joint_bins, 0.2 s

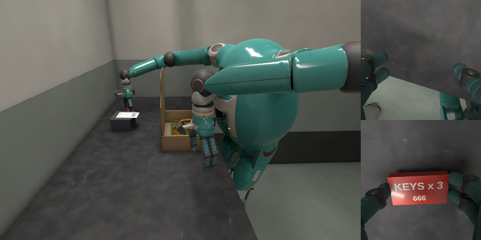R joints 67 67 -69 59 -89 75 -91, 528 -485 31, 0 -2 -100, 12 -99 2, 69, tips 0 -46 146, 12 41 147, -12 40 147. L joints 86 83 -80 120 -85 77 -34, 387 287 144, -1 0 -100, 2 -100 0, 83, tips 0 51 145, 12 -49 147, -12 -50 146. Torso joints 481. Base. Camera 619 722 495, -32 -85 -42, -94 35 1

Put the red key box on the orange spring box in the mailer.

139 138 131 138 130 142 131 110 128 128 128 128 128 128 128 128 128 128 128 128 128 128 128 128 169 128 128 128 128 128 128 128 128 128 128 128 128 128
